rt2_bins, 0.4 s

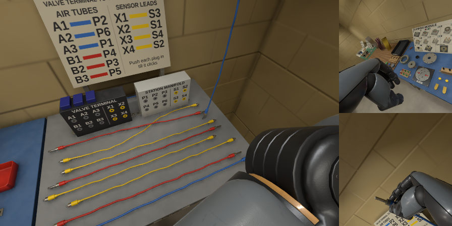R 437 -515 672, 54 84 -5, 84 -54 -5, 6, tips 15 35 124, 24 56 126, 6 59 125, -14 43 56. L 247 524 509, 0 1 -100, -68 -73 -1, 22, tips 16 -28 124, 25 -66 124, 6 -66 124, -13 -40 66. Base. Head -35 48. Camera 115 -45 614, 55 -38 -74, -57 -82 0

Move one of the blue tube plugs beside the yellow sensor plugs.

0 129 131 127 128 128 128 255 128 128 128 128 128 128 128 128 128 128 128 128 128 128 128 128 128 128 196 128 128 128 128 128 128 128 128 128 128 128 128 128 128 128 128 128
